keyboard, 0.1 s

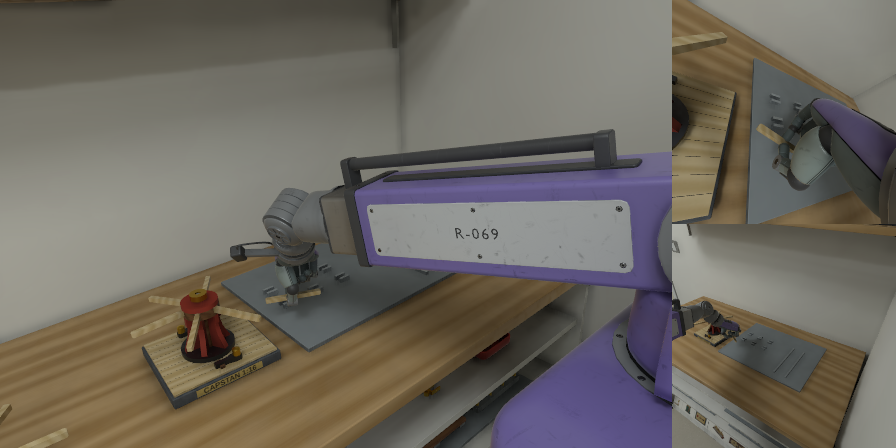R -112 447 757, 1 100 -1, -15 1 99, 0, tips 17 38 103, 19 57 103, 7 32 70, -8 29 64, -17 31 56. Base. Camera 498, -3 37 93, 100 7 0

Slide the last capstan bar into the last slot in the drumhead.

> a16 r10 s8 q6
